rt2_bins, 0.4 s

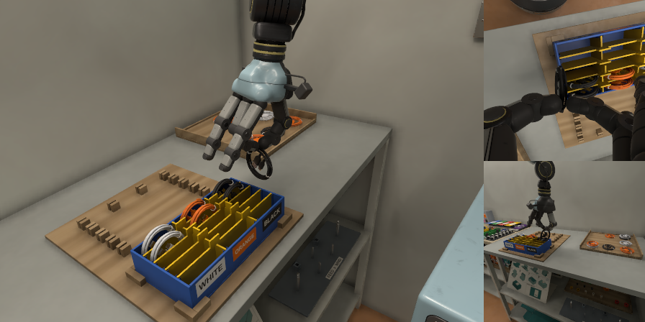R 553 8 1018, 4 17 -99, 13 98 17, 4, tips 0 -15 158, 30 104 173, 0 12 160, -30 99 175. Base. Camera 136 476 1339, 62 -62 -49, -73 -68 -5

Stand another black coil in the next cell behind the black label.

0 125 138 139 129 128 69 255 128 128 128 128 126 128 128 128 128 128 126 128 128 128 128
